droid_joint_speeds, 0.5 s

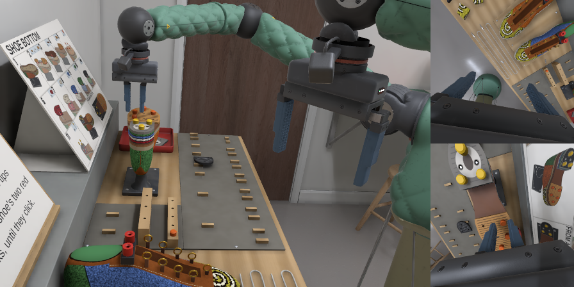R joints -1 109 3 99 -71 89 -39, 619 -714 188, 0 0 -100, 75 -66 0, 25. L joints 115 14 -91 82 -67 98 -111, 769 -116 318, 0 0 -100, 0 -100 0, 110. Torso joints 529. Camera 1215 81 524, -70 -59 -40, -67 73 10

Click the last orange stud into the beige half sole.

[-0.37, 0.29, 0.33, 0.07, 0.25, -0.15, 0.22, 0.78, 0.00, 0.00, 0.00, 0.00, 0.00, 0.00, 0.00, 0.00, 0.000]
